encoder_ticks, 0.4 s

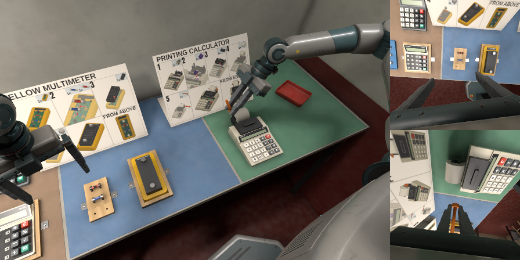R joints 100 59 -108 113 -72 51 -33, 569 -211 135, 10 51 -85, -98 19 0, 20. L joints 110 59 -97 102 -78 97 -137, 573 387 254, 0 0 -100, 0 -100 0, 128. Torso joints 673. Base. Camera 181 261 792, 48 -37 -80, -60 -80 1
3186,2717,818,3335,1227,2633,1672,20,3297,2722,939,3210,1159,3153,490,128,673,0,0,2048

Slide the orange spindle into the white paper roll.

3295,2639,683,3311,1080,2925,1788,0,3297,2722,939,3210,1159,3153,490,128,673,0,0,2048
